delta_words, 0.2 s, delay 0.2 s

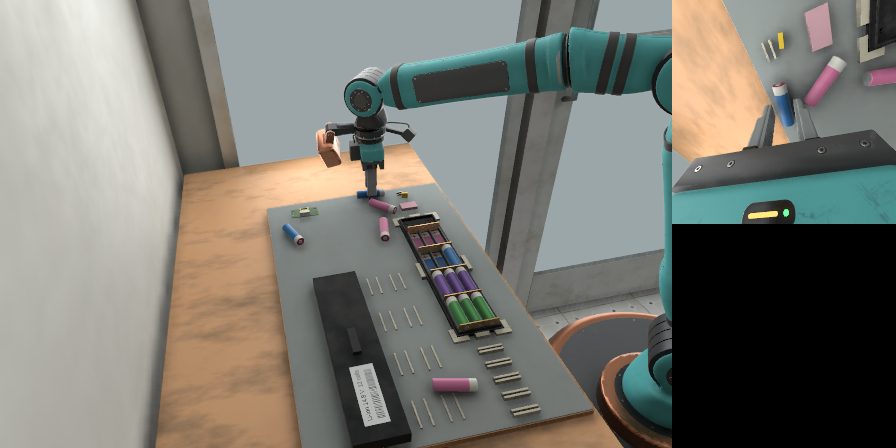R 45 607 987, 0 100 0, 7 0 -100, 28. Camera 648, -3 58 81, 100 6 0

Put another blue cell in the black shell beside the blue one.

R down 10 tipaway 0
